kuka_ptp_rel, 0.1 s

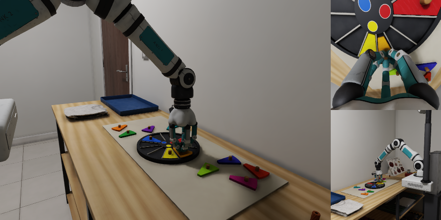R joints 7 46 87 -6 47 64, 662 -89 49, 0 -8 -100, 40 -91 7, 8, tips 0 -13 147, 12 -4 148, 7 9 147, -6 9 147, -11 -4 148. Torso joints 680. Base. Camera 244 -625 386, 52 81 -28, 85 -53 3

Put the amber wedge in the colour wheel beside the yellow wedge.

PTP_REL {A1 0.02, A2 -0.02, A3 0.16, A4 0.94, A5 -0.11, A6 -1.02}
GRIP(0.0)
